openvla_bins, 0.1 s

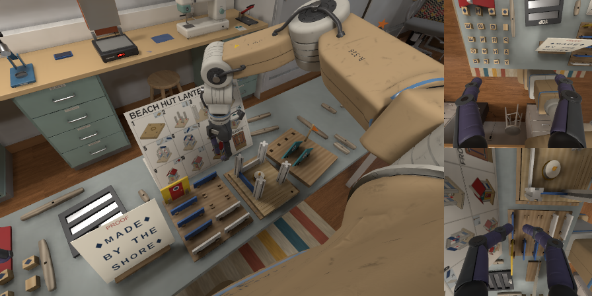R -5 18 695, 1 67 74, 55 61 -56, 16, tips 0 -17 146, 0 15 146. L -379 189 277, -1 66 75, 79 -46 41, 126, tips 0 75 146, 0 -74 147. Base. Head -38 48. Camera 678, 0 -67 -75

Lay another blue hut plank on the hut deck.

117 140 135 128 128 128 32 128 128 128 128 128 128 128 128 128 128 128 128 255 128 128 128 128 128 128 128 128 128 128 128
